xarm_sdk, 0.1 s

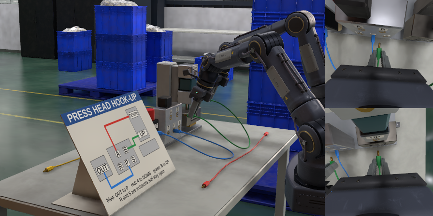R 557 -291 161, 37 -4 -93, -12 -99 0, 14. L 575 -117 127, 37 -3 -93, -8 -100 0, 14. Camera -16 1720 569, 36 -91 -21, -93 -37 1
right.set_servo_cartesian([557.3, -291.3, 161.0, -179.8, -21.6, -7.2])
right.set_gripper_position(105)
left.set_servo_cartesian([574.7, -116.9, 126.9, 180.0, -21.9, -4.7])
left.set_gripper_position(105)

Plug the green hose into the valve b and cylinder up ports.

right.set_servo_cartesian([573.2, -290.2, 158.8, -179.8, -21.7, -6.1])
right.set_gripper_position(0)
left.set_servo_cartesian([590.6, -122.1, 123.8, 180.0, -21.9, -5.6])
left.set_gripper_position(0)
